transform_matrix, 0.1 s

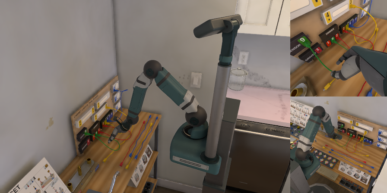R 578 69 953, 38 62 -69, 49 -76 -42, 15, tips 15 25 125, 15 68 125, 7 44 74. Camera -151 1131 1940, 36 -81 -47, -91 -41 0
matrix: 0.783 0.495 0.378 0.578 0.181 -0.761 0.622 0.069 0.596 -0.419 -0.685 0.953; gripper: 0.015; thumb: 0.015 0.025 0.125; index: 0.015 0.068 0.125; middle: 0.007 0.044 0.074

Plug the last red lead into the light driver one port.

matrix: 0.681 0.662 0.313 0.538 0.396 -0.692 0.603 0.084 0.616 -0.287 -0.733 0.943; gripper: 0.016; thumb: 0.015 0.026 0.125
